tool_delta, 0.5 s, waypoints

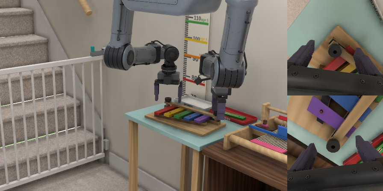R 310 557 1555, 0 100 0, -3 0 100, 93. L 117 555 1728, 0 100 0, 98 0 -21, 94. Base. Camera 622, 0 30 95, 100 -1 0

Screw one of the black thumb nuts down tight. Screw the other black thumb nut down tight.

R497505458488495500500 L505503457491510499500 B500500500
